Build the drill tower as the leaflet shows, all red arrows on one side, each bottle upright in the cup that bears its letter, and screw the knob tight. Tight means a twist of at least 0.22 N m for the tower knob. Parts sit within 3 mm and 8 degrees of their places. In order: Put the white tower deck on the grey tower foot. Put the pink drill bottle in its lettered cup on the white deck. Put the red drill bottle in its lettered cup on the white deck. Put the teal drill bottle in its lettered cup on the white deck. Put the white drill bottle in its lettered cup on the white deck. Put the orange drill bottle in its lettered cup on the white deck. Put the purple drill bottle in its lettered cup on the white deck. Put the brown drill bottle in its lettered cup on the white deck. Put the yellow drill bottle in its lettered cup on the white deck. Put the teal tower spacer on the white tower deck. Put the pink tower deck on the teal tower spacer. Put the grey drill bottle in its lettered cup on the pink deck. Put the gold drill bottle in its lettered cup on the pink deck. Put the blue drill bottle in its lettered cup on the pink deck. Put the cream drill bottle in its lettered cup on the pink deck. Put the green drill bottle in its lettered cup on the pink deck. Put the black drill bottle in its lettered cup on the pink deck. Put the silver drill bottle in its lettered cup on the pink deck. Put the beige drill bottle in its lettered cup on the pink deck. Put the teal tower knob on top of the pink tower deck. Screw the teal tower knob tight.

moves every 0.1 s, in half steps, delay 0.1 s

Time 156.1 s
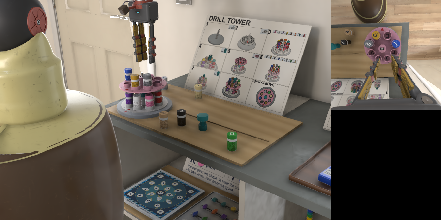C524 R485595580499600500428499569036e454459505

R611528517502494499500
R609548515502494499500
R602568515
R591576513501496497500
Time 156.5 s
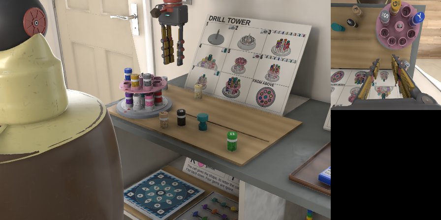C524 R511603585499600500425499566036e471473512

R571570508501496497500
R549554505
R526530502503498498500
R511512498
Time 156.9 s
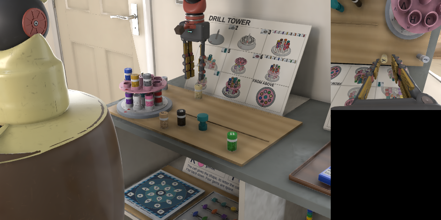C524 R524616587499600499423500564036e478483516

R503500498
hold
hold
hold
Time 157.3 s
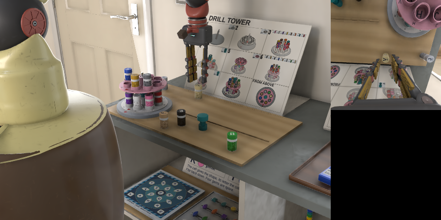C524 R525618587500600500423500564036e479485517

R501504497
R501514497
R501526497
R501530497
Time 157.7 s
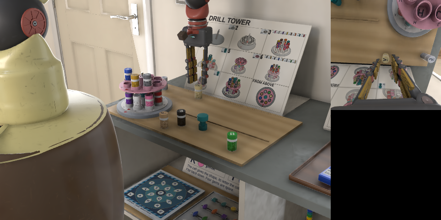C524 R525619587500600500423500564036e479486517

R499526496
R501514497
R501502497
hold
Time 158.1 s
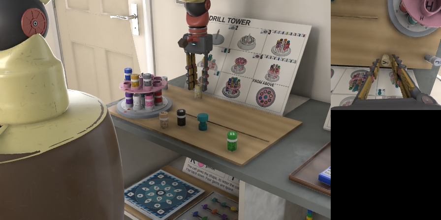C524 R525625587500600500423500564036e480490518

R498496497500500500481
hold
hold
hold
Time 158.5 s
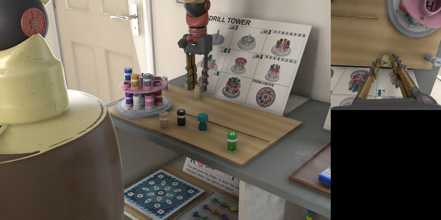C524 R525625587500600500423500564036e480490519

hold
hold
hold
hold
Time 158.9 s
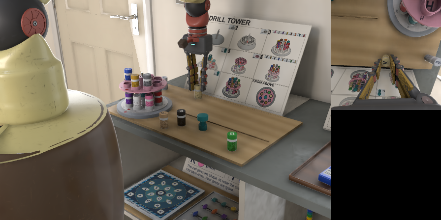C524 R525625587500600500423500564025e480490519

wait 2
R499490496
R497480495
R488456489
R473434482
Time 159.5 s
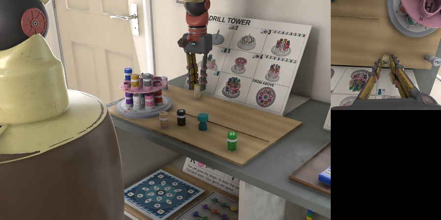C524 R525624587500600500423500564025e480489518

R453416469
R430408458
R414404447
R404404444
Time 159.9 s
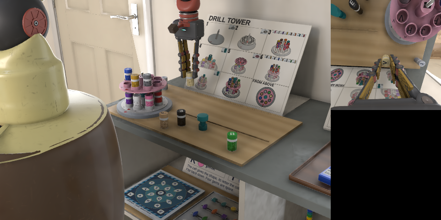C524 R516609581501600501423500564025e472474511

R406416443
R414428447
R432452457
R450472469
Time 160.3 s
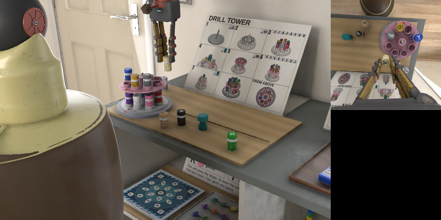C524 R495591569501600501423500564025e457454496

R470488481
R487494492
hold
hold
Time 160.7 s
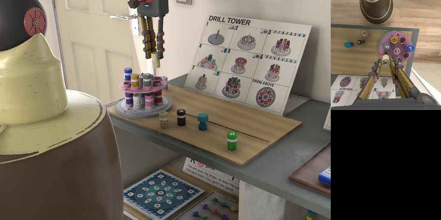C524 R490589566500600500423500564025e454452494

hold
hold
R498504497
R498516497
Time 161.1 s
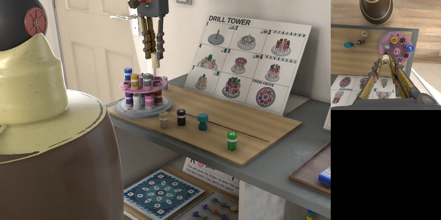C524 R490589566500600500423500564025e454452494

R498532497
R498544497
R499546496
R499540496
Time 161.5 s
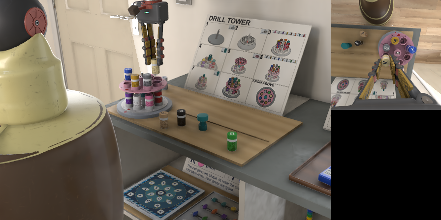C524 R489595566500600500423500564025e456455497

R499530496
R501520497
R498512497
R498510497
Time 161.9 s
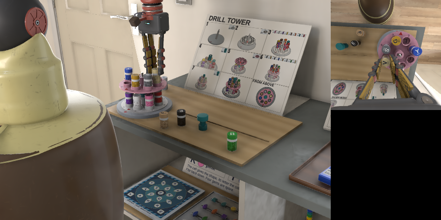C524 R490602566500600500423500564025e457459500

hold
hold
hold
R498496497500500500514
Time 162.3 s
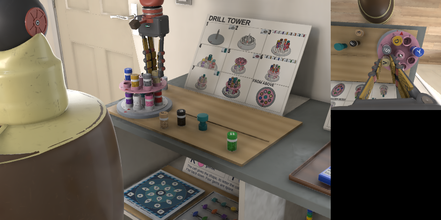C524 R489604566500600500423500564025e457459501

R498498497500500500511
hold
hold
R501496497
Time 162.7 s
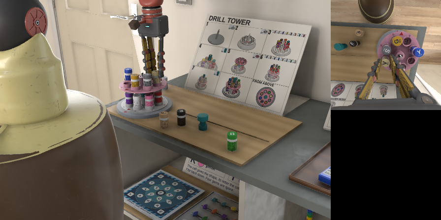C524 R489604566500600500423501564031e457459501

hold
hold
hold
hold
R499490498
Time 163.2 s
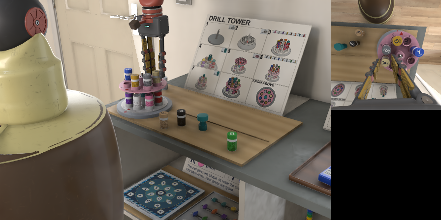C524 R489604566500600500423500564036e457459501

R501480497
R501464497
R503454493
R507458486
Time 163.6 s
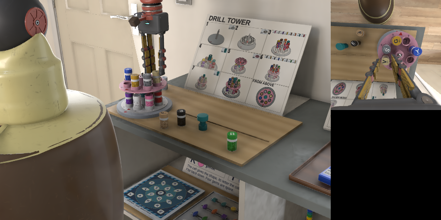C524 R489601566500600500423500564036e457458499

R515472473
R531486453500498500500
R544492434
R557496416500496500500
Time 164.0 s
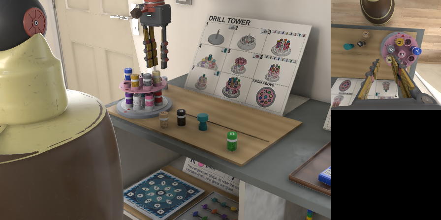C524 R494595559500600500422500563036e458453492

R561496405500496500500
R564498399500496500500
R566498397500496500500
R566498397497496499500
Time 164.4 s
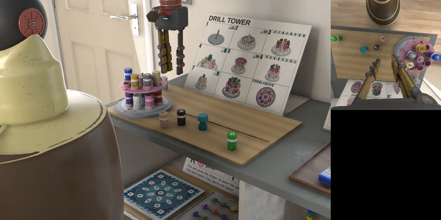C524 R507595540500600501421499561036e463450481

R569496398497496499500
R567500399499496498500
R569506398499496498500
R566524397
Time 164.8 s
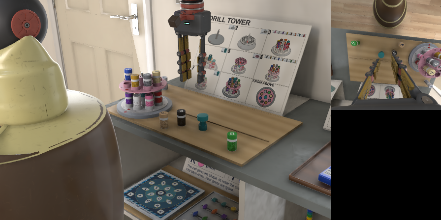C524 R519595523499600501419499559036e467449474

R567544399497496499500
R563566404
R557578413499496498500
R544576429
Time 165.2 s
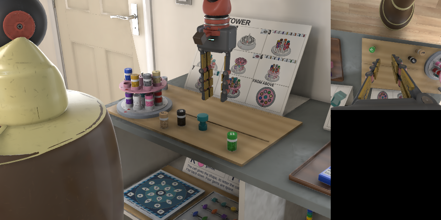C524 R534606500499600501418499557036e481455468

R531562450498498497500
R517536472498498497500
R505516487
hold
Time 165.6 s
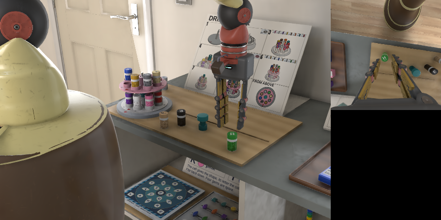C524 R540617491499600500417499556036e488461467

hold
hold
hold
hold
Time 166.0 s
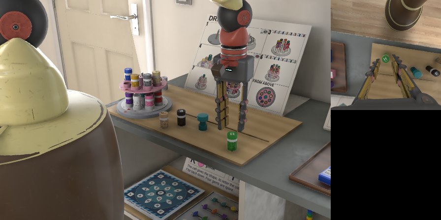C524 R540618491500600500417500555036e488461467

hold
R497498502
hold
hold
hold
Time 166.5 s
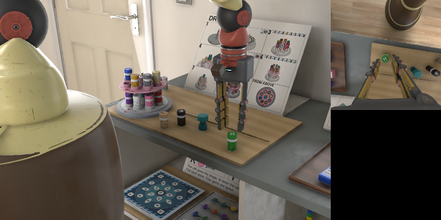C524 R540618491500600500417500555036e488461467

R497504499
R497514499
R497526499
R499530498
R499524498
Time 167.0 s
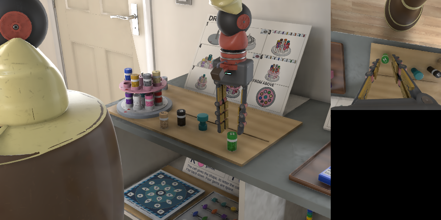C524 R540622491500600500417500555036e491465468

R499514498
hold
hold
hold
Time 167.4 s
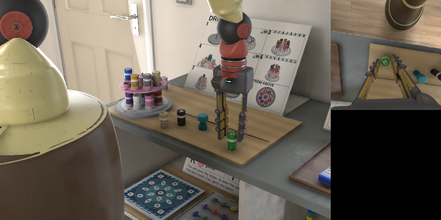C524 R540625491500600500417500555036e492466469

R498498501500500500481
hold
hold
hold
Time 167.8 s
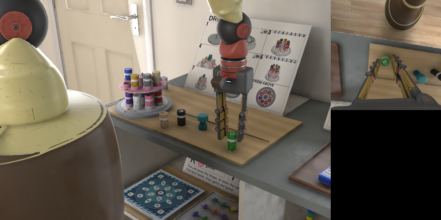C524 R540625491500600500417500555036e492466469

hold
hold
hold
hold
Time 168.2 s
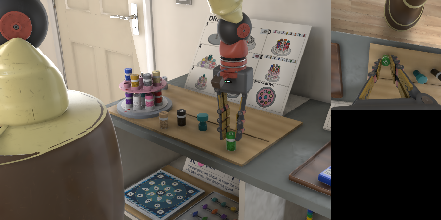C524 R540625491500600500417500555025e492466469

hold
R497498499500500500490
hold
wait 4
R495492503
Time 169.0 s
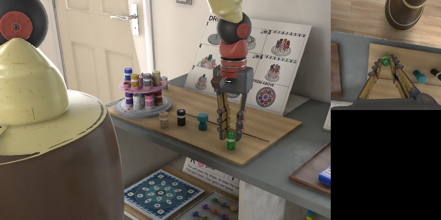C524 R540625491500600500417500555025e492466469

R491484511
R481468530502498499500
R469452547500496500500
R456438571500494500500
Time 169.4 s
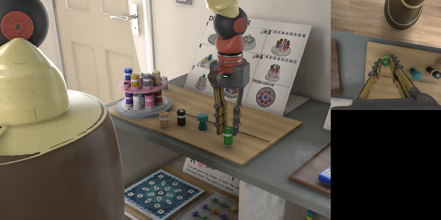C524 R538621495500600500416500555025e490464470

R446432587500494500500
R441430598500494500500
R439432602501492502500
R438432605502492503500
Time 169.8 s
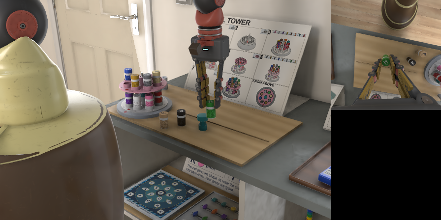C524 R527608513501600499414501551025e477456475

R438430605502492503500
R439432602501492502500
R439434602501492502500
R440444604501494502500
